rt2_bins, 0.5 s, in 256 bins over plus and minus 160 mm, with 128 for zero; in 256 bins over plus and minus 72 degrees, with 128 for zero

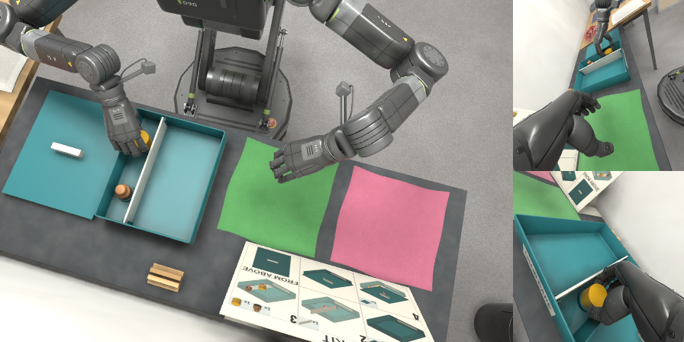R 430 -105 51, 2 3 -100, 89 46 3, 39, tips 14 20 124, 22 73 126, 4 74 125, -12 67 122, -28 69 109. L 430 300 151, 0 0 -100, -35 94 0, 70, tips 15 -4 125, 21 -89 126, 4 -89 125, -13 -90 121, -27 -92 108. Base. Camera 685 261 982, -25 -5 -97, -23 97 0

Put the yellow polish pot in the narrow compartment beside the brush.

0 128 128 126 128 128 128 190 128 128 128 128 128 128 128 128 128 128 128 128 128 128 128 128 128 128 128 128 128 69 128 128 128 128 128 128 128 128 128 128 128 128 128 128 128 128 128 128
